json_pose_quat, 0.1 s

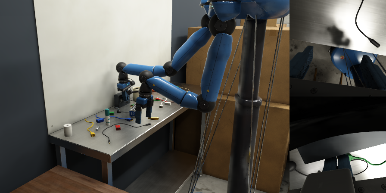R 608 -299 58, -8 -15 -99, -42 -89 17, 8. L 438 120 81, 7 -3 -100, -42 -91 0, 94. Base. Camera 277 1482 606, 11 -95 -28, -99 -11 0
{"right": {"position": [0.608, -0.299, 0.058], "rotation": [0.080, 0.972, -0.218, -0.023], "gripper": 0.008}, "left": {"position": [0.438, 0.120, 0.081], "rotation": [0.008, 0.976, -0.216, 0.037], "gripper": 0.094}, "base": [0.000, 0.000, 0.000]}

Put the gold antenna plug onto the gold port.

{"right": {"position": [0.611, -0.298, 0.058], "rotation": [0.163, 0.962, -0.216, -0.039], "gripper": 0.000}}
